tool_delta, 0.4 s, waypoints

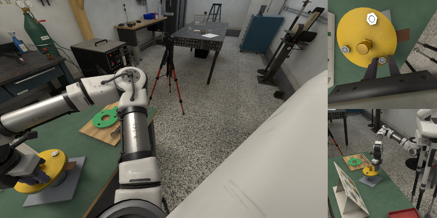R -409 442 134, 0 100 0, 99 0 15, 29. Base. Camera 574, 0 68 73, 100 0 0

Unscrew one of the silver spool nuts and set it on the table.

R500500500500500549487 B500500500
